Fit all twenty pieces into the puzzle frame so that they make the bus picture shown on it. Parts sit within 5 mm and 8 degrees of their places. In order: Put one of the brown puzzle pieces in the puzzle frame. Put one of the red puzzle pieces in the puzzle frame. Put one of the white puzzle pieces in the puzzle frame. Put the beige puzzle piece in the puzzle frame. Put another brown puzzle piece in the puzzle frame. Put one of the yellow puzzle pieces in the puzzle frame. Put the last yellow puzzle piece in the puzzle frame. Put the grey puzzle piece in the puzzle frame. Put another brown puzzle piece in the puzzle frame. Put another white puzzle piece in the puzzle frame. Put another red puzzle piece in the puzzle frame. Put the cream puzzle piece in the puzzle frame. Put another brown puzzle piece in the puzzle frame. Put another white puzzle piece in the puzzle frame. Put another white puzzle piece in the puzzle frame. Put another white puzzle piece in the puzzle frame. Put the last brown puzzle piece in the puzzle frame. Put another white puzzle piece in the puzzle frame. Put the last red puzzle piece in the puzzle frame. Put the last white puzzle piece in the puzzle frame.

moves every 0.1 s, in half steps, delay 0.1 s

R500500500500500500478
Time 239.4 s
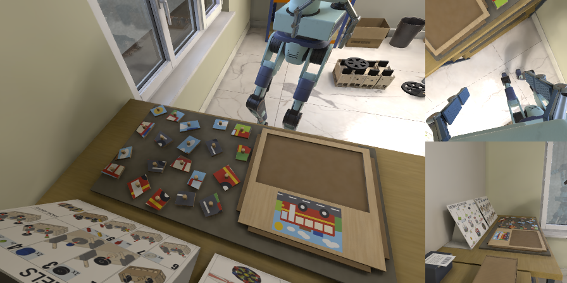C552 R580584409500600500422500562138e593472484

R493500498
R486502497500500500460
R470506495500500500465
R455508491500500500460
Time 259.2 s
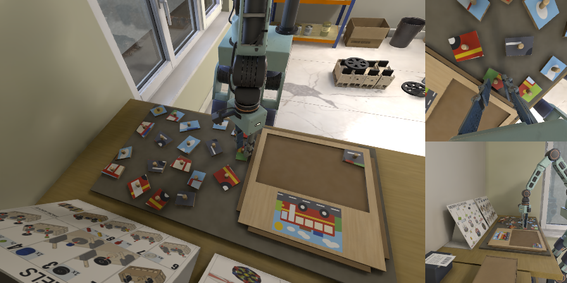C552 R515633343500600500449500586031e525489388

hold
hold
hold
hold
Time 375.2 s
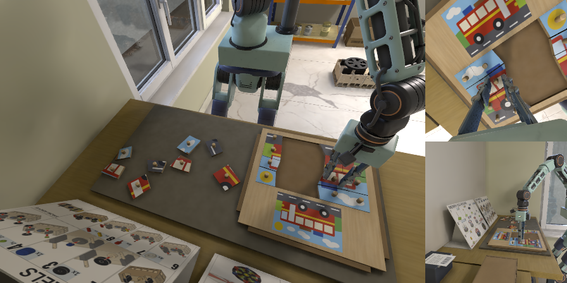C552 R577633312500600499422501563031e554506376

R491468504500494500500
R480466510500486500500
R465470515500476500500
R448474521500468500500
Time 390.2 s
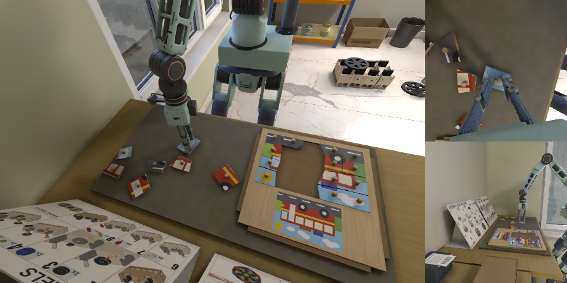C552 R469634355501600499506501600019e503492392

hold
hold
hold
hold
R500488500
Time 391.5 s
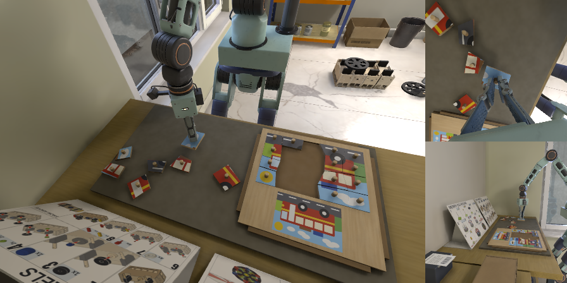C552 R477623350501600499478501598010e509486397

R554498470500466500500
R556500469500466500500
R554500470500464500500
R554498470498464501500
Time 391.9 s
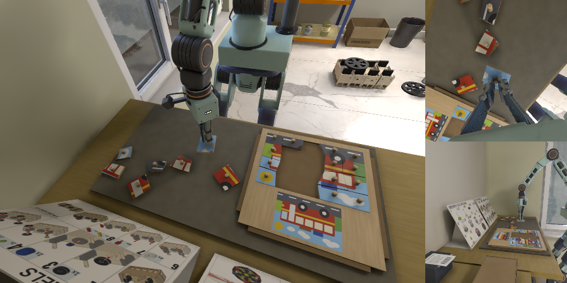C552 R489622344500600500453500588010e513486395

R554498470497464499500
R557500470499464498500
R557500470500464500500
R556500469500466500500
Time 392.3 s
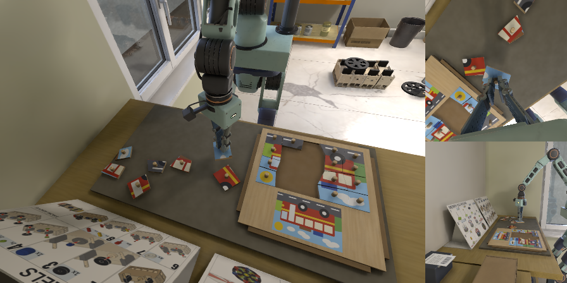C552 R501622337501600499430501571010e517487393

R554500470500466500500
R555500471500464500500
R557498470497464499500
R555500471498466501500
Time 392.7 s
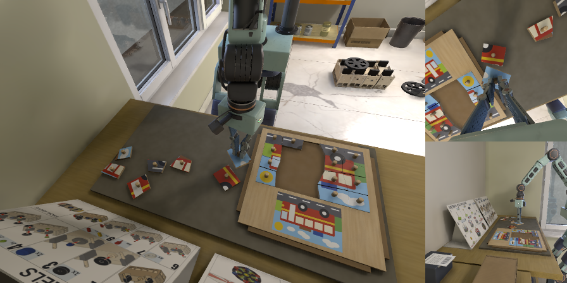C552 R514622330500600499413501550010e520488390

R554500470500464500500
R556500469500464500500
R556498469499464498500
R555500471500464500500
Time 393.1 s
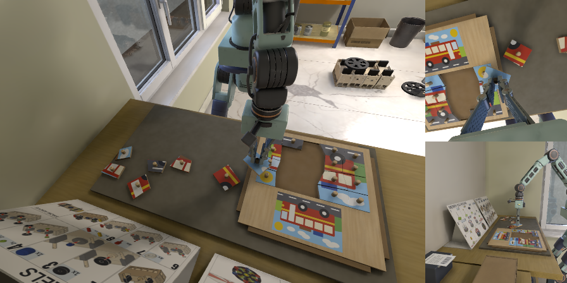C552 R526622323500600499403501524010e523491386

R555500471498464501500
R553504472498464501500
R549508472500464500500
R542516476499466498500
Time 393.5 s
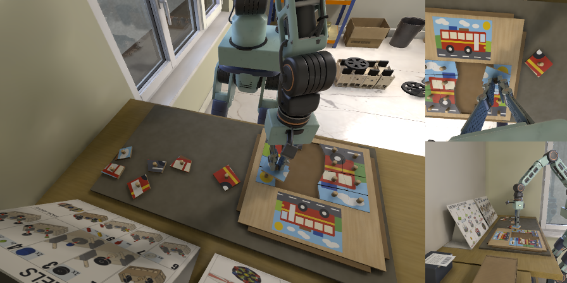C552 R538622317500600499400500497010e527495382

R535520481499466498500
R523522487498474501500
R514522493498484501500
R507520497500492500500
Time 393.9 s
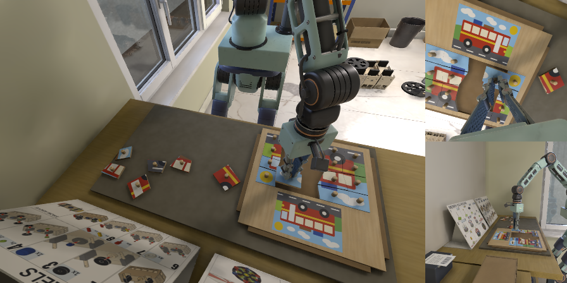C552 R544627313500600499403500475010e528500377

R502512499
R500506500
hold
hold
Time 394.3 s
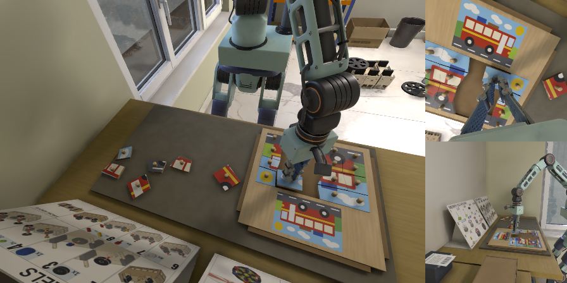C552 R545629313500600499404500473010e528501377

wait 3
R500500500500498500500
hold
R500500500500500500500
hold
hold
R500504500
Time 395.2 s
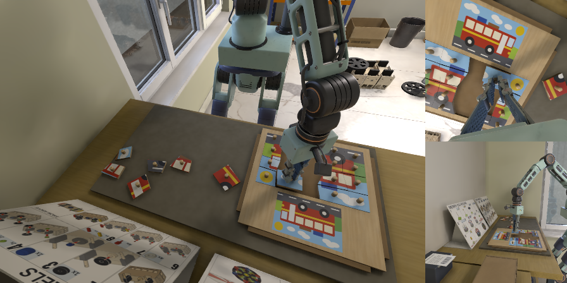C552 R545629313500600499404500472010e528501376

R500508500
R502510499
R500510500
R498510501
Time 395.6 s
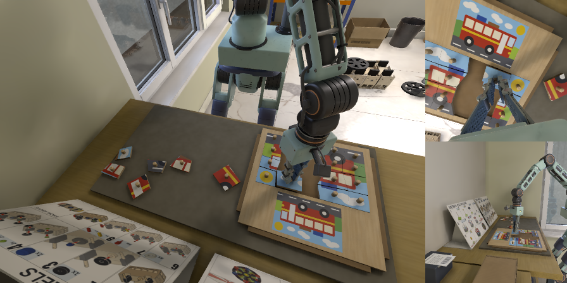C552 R545631313500600499404500472010e528502376

R497508499
R496506500
R496502500500500500520
hold
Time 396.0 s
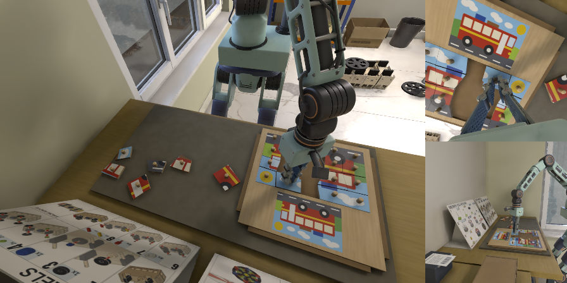C552 R544633313500600499404500472010e528502375

R499500498
hold
hold
hold
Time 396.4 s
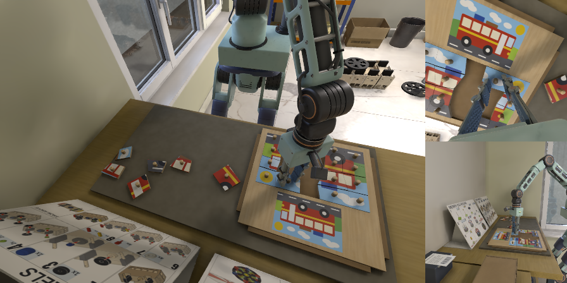C552 R544633313500600499404500472031e528503375

R501490502
R498478501
R489468501
R479466501
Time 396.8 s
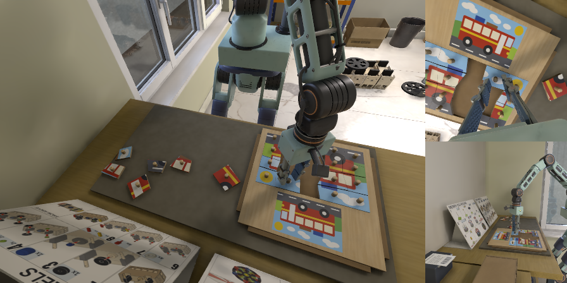C552 R543628313500600499404500472031e527500377

R462470500
R447476501500502500500
R430482502
R417488502
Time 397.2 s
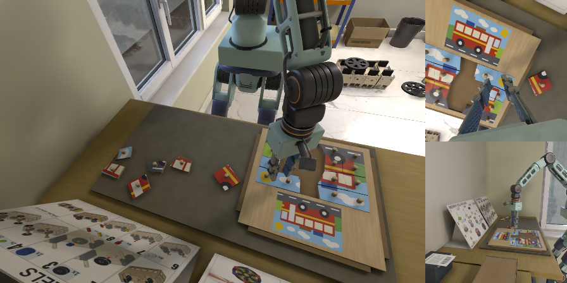C552 R532623313500600499404500473031e521497381

R408494502
R402500503500502500500
R400502504
R402500503
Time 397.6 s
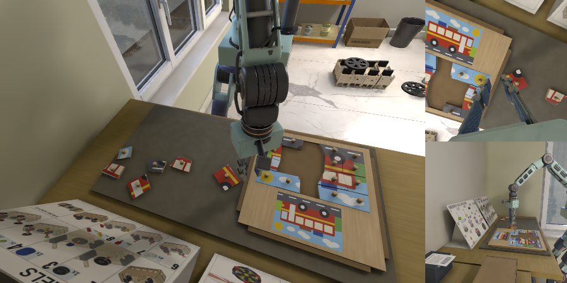C552 R511622314501600499404501474031e511497383

R402500503
R402500503501502502500
R402502503
R402502503500502500500
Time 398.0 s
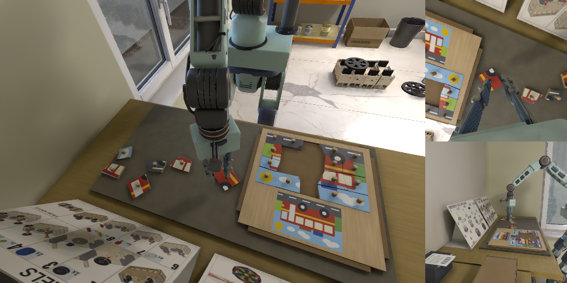C552 R489622315501600500403500474031e501500384

R400500504
R400500504
R402500503
R402502503499502503500
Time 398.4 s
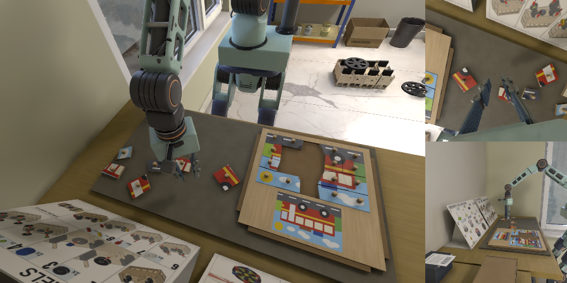C552 R464622316501600499403501475031e490505385

R402500503
R402500505
R406502503500502500500
R412502502
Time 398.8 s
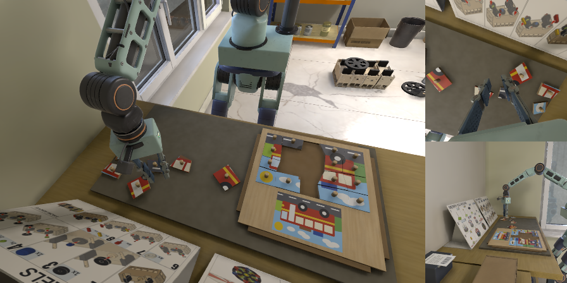C552 R445622316501600499403501476031e481512386

R426506502
R441510502
R458512500
R473512500
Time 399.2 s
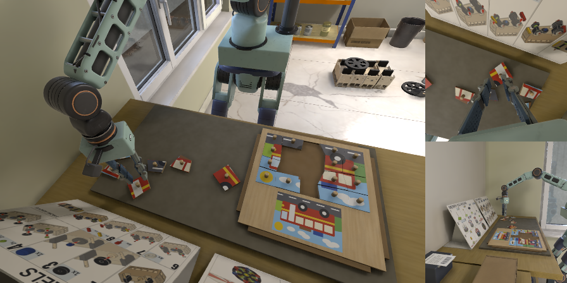C552 R432624317501600499403501477031e475520385

R487510500
R496506500
hold
hold
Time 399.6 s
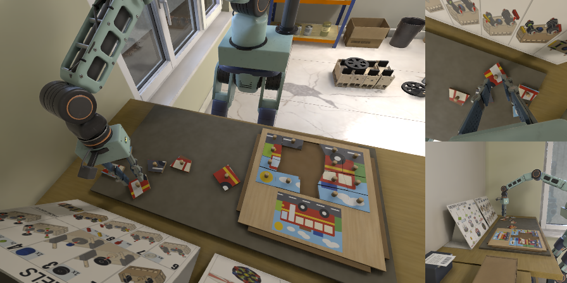C552 R430626317501600499403500477031e474522385

hold
R502500499500502500500
hold
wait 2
R500512500
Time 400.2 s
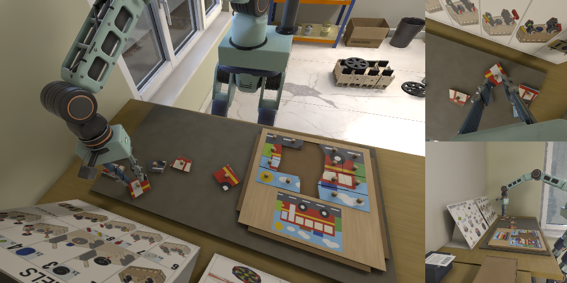C552 R430626317501600499403500478031e474522385

R502526499
R502534499
R499530498
R499522498
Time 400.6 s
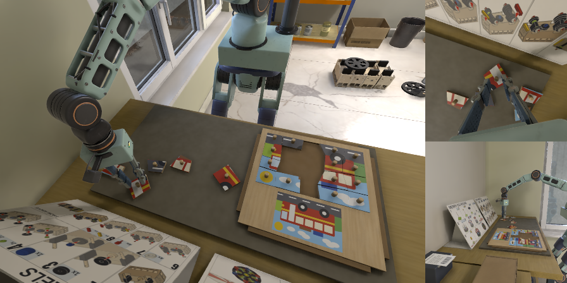C552 R431632317501600499403501478031e474525384

R500512500
hold
hold
R500500500500500500469
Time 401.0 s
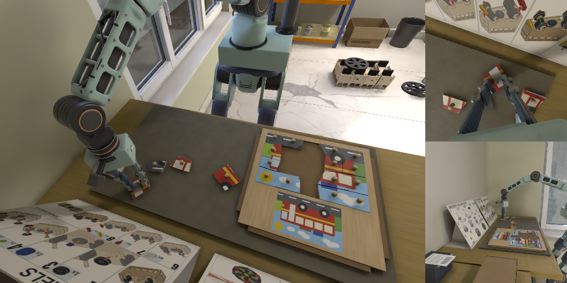C552 R431634317501600499403500478031e473526383

hold
hold
hold
hold
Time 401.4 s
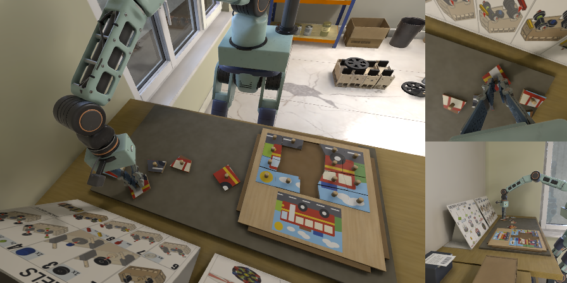C552 R431634317501600499403500478011e473526383

hold
hold
hold
R500488500
R502476499
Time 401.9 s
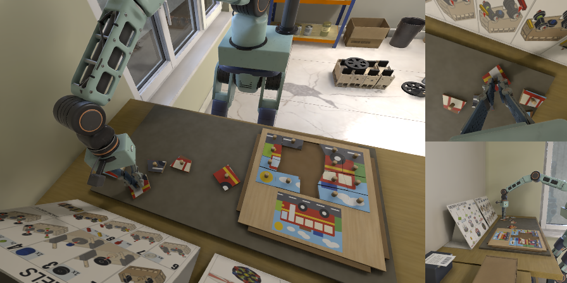C552 R431633317501600499403500478010e474526384

R510464502500502500500
R522464505500506500500e509464514
R541466507500512500500
R558472510502518499500
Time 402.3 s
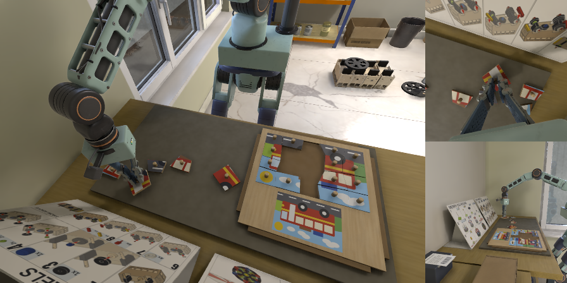C552 R435625317500600499402500482010e476518386

R577480512502520499500
R589486515502518499500
R598492515502518499500
R604496517501518497500
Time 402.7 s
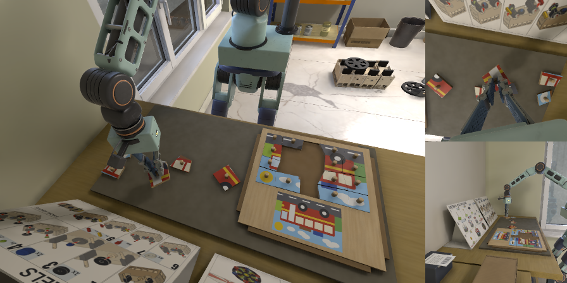C552 R458622321500600499400500499010e486505388

R606500518501518497500
R606500518500520500500
R605500516500520500500
R606500518501518497500
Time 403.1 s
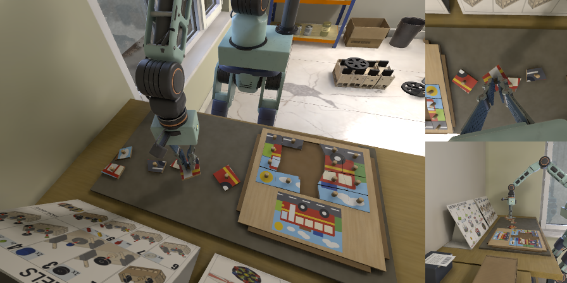C552 R478622324500600499401500512010e499496389

R606500518501518497500
R608498517502518499500
R608498517502518499500
R606500518502520499500
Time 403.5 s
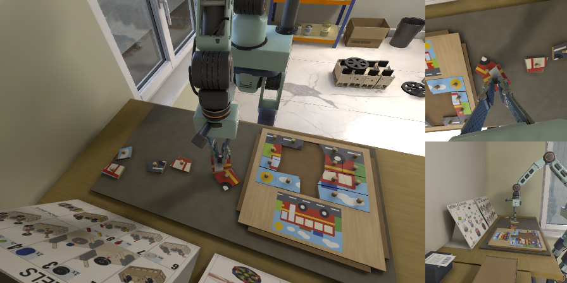C552 R502622328500600499403500526010e512490390

R605500516502520499500
R607500515499518498500
R606500518499518498500
R604500519501518497500
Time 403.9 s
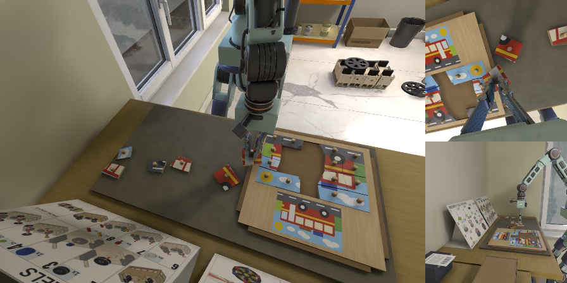C552 R525622332500600499408501540010e524487391

R601504516502518499500
R595508514502518499500
R582514514500520500500
R563520512499518498500
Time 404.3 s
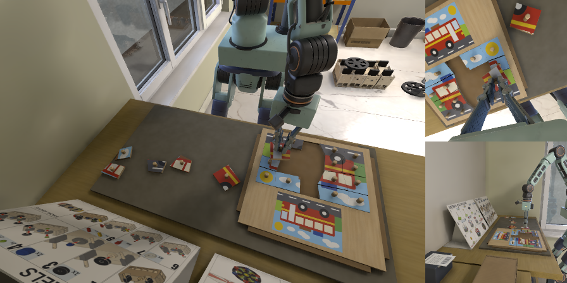C552 R546624335500600499415500553010e536487391

R546524507499514498500
R529524504502510499500
R514518502
R504512500499500498500
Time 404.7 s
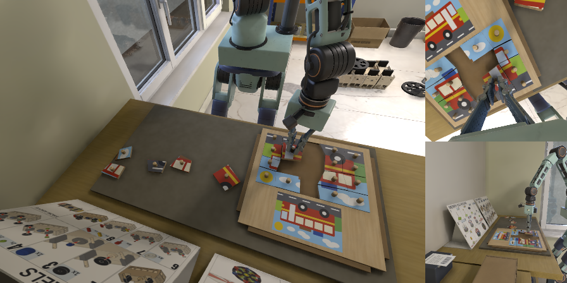C552 R553629336500600500419500559010e540489389

R500506500
hold
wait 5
R499502498
R497504499501502502500
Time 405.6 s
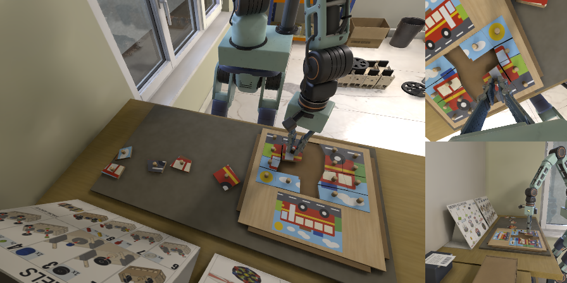C552 R553629336501600499419501559010e540490388

R497506499
R500508500
R500510500
R499510503
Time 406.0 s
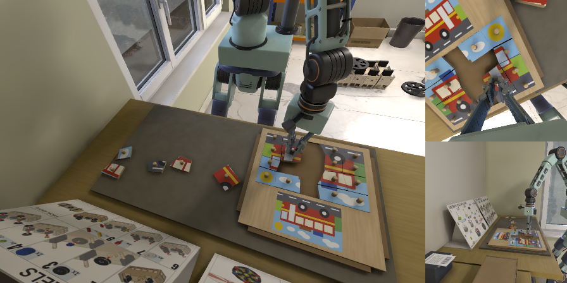C552 R553631336500600500420500560010e541491387

R497508504
R498504505
R497502504500500500520
hold
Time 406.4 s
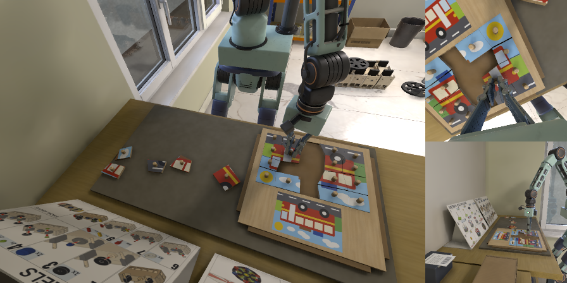C552 R552632337500600500420500559010e541491387

hold
hold
hold
hold
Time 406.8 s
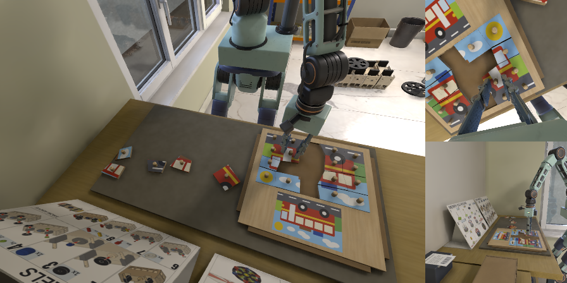C552 R552632337500600500420500559031e541491387

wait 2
R501488502
R498478501
R489470501
R478470500
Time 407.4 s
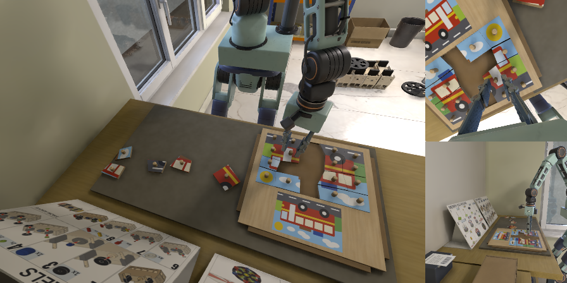C552 R551628337500600499420500559031e540489389

R462472499
R444476498
R423482497
R408490498500500500500
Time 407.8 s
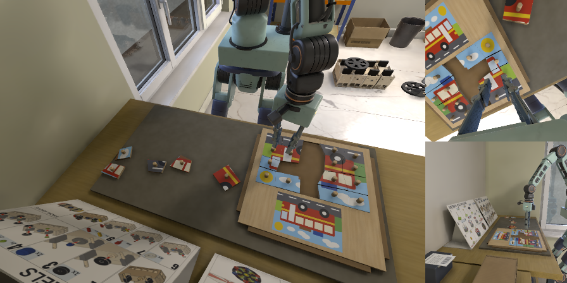C552 R539623336500600499420501560031e533486393

R399496498
R394498497
R394500497
R394502497
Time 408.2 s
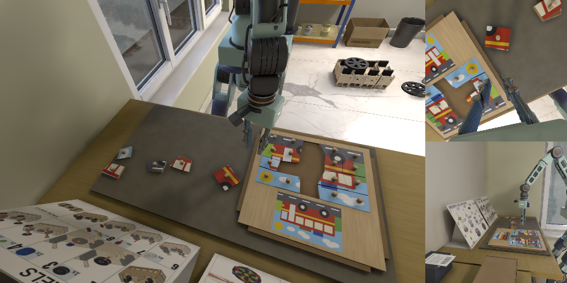C552 R513622336501600500420501560031e522486393

R394502496
R394500496
R392500497
R392500497
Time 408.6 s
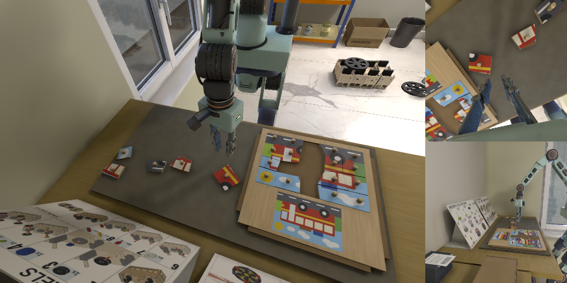C552 R490622335501600500420501559031e511488393

R394500497e443518501
R394500496
R394502497
R394502496
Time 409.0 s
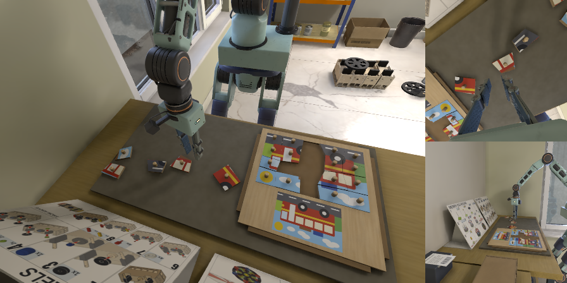C552 R466623335501600500420501559031e498493392

R392500497
R393500498
R393500498
R394502497
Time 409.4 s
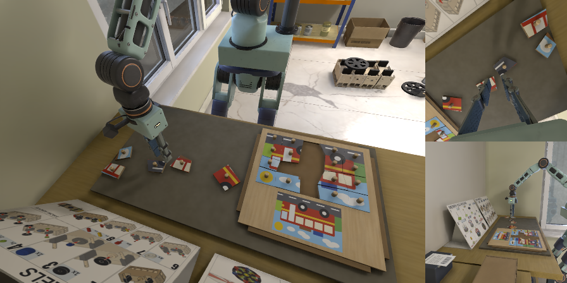C552 R445622334501600500420501559031e486501392

R394502497
R396500497
R398500496
R403502498
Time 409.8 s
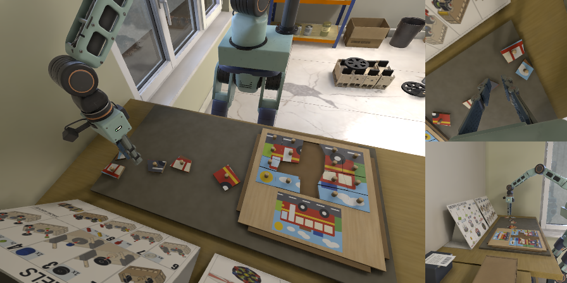C552 R422623333501600500420501559031e475513391

R420506499
R437510497
R454512498
R471514499
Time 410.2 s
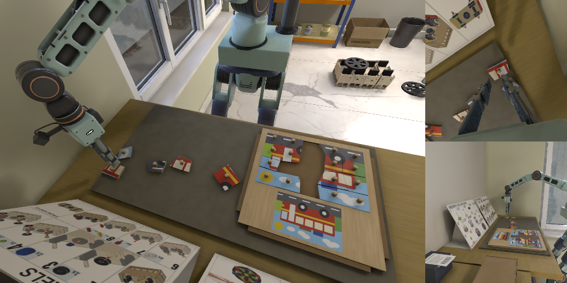C552 R408625333501600500420501560031e467526390

R486510498
R496506497498500501500
hold
hold
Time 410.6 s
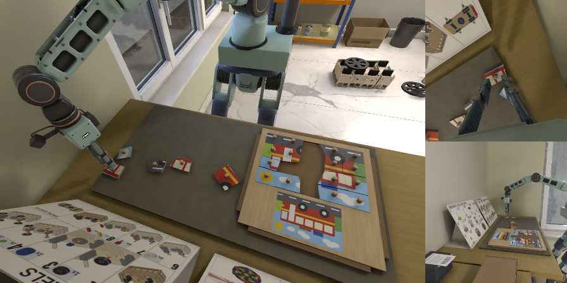C552 R406626333501600499420501560031e466528390

hold
hold
hold
R499512498
R498526496
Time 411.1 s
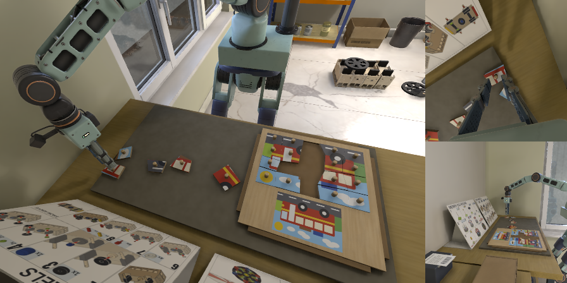C552 R406628333501600499420501560031e466528390

R499534498
R499530498
R502522499
R501512497
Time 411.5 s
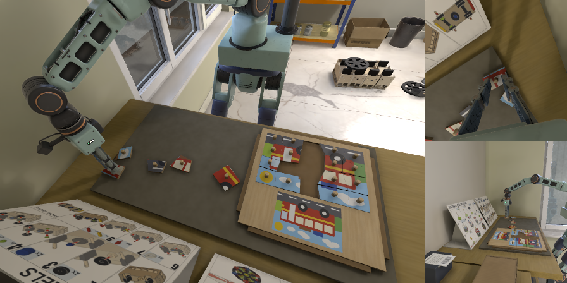C552 R405633332501600499420501560031e465532389

R500506500
hold
R501500502500500500469
hold
